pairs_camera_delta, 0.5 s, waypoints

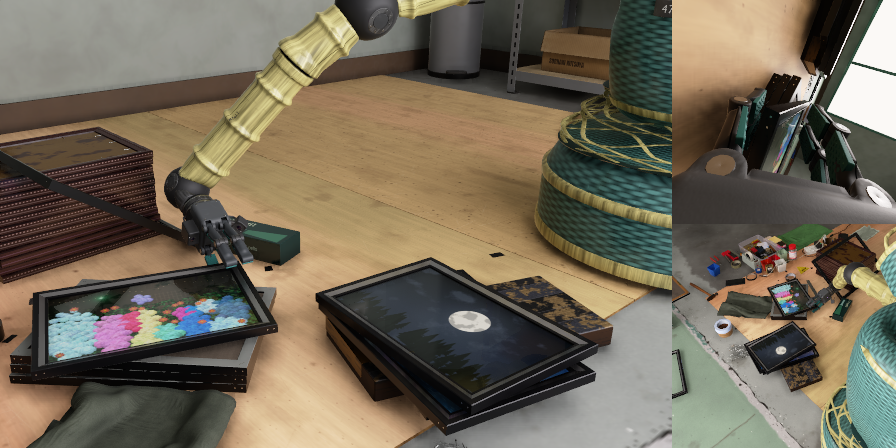R -178 81 1205, 48 65 -59, 20 -73 -65, 55. Camera 593, 0 -93 -38

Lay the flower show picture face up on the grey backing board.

position x=-11 y=-1 z=+21 rotation rx=+2.5 ry=-0.5 rz=+1.4 grip=+4
